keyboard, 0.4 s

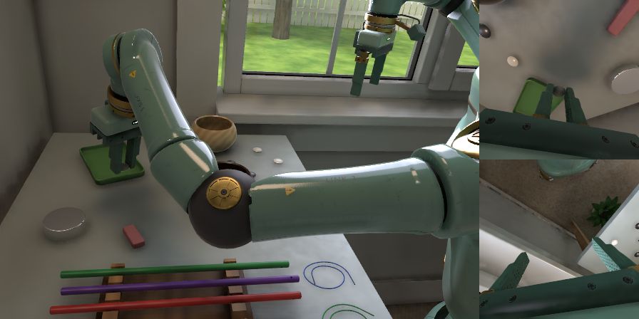R 312 262 889, 0 100 0, -59 0 -81, 110. L -181 371 637, -17 97 15, -66 1 -75, 21. Camera 437, 4 48 88, 100 -8 0

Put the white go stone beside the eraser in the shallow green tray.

L> a14 f21 w56 i7 e4 j8 x5
